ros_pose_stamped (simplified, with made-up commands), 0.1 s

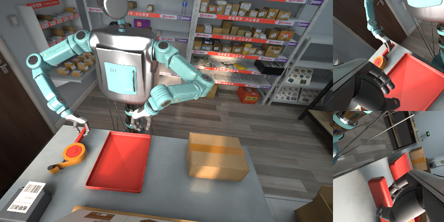R 381 -172 43, 41 13 -90, -28 96 1, 16, tips 18 32 124, 21 64 126, 5 62 124. L 422 241 260, 1 11 -99, -1 99 11, 20, tips 15 -29 124, 21 -64 125, 4 -64 126. Base. Camera 888 412 797, -75 -11 -66, -20 98 6
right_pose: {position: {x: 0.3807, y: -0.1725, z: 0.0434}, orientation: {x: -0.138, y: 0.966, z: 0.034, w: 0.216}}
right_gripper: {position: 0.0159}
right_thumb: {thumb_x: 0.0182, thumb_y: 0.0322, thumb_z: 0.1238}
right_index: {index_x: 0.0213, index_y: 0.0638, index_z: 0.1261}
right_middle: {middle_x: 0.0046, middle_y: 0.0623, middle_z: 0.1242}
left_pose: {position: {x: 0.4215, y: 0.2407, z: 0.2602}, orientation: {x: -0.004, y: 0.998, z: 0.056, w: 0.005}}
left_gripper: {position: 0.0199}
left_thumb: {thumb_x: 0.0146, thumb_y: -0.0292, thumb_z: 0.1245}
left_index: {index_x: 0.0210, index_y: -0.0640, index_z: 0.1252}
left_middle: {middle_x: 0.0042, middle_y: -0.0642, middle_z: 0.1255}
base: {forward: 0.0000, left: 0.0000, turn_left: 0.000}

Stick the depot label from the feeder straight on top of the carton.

right_pose: {position: {x: 0.3789, y: -0.1731, z: 0.0319}, orientation: {x: -0.139, y: 0.967, z: 0.031, w: 0.213}}
right_gripper: {position: 0.0021}
right_thumb: {thumb_x: 0.0166, thumb_y: 0.0362, thumb_z: 0.1228}
right_index: {index_x: 0.0208, index_y: 0.0619, index_z: 0.1256}
right_middle: {middle_x: 0.0046, middle_y: 0.0633, middle_z: 0.1247}
left_pose: {position: {x: 0.4224, y: 0.2477, z: 0.2607}, orientation: {x: -0.001, y: 0.998, z: 0.059, w: 0.001}}
left_thumb: {thumb_x: 0.0147, thumb_y: -0.0289, thumb_z: 0.1246}
left_index: {index_x: 0.0210, index_y: -0.0642, index_z: 0.1252}
left_middle: {middle_x: 0.0042, middle_y: -0.0635, middle_z: 0.1253}
